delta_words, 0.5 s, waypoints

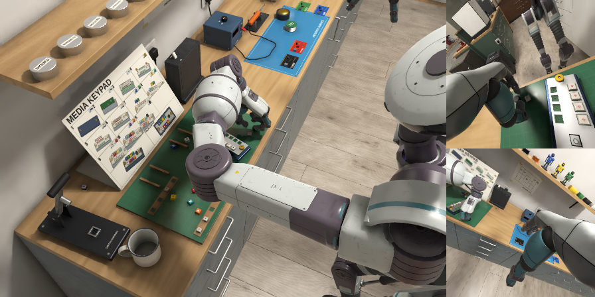R 486 692 1161, 0 100 0, -86 0 51, 119, tips 21 -14 152, 30 130 154, 6 130 155. L 112 1062 992, -5 100 1, -97 -6 26, 10, tips 24 -37 133, 26 -80 135, 8 -54 93. Camera 1097, 1 77 64, 100 -1 0

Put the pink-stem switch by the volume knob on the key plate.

R right 0 tipaway 0t500500500i500500500 L left 3 down 20 near 13 open 1t500500500i500499501m500500500
